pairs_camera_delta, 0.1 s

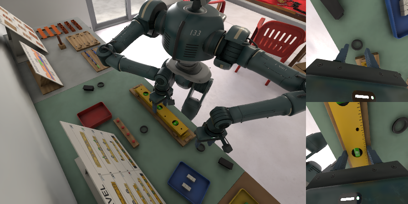R 35 27 839, -4 63 77, -77 47 -43, 58. L 222 184 718, -5 63 78, -99 9 -13, 49. Base. Camera 707, 5 -63 -77

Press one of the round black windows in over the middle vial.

R: position x=+0 y=-2 z=-2 grip=+10 | L: position x=+0 y=+0 z=+0 | base forward=+0 left=+0 turn_left=+0.0
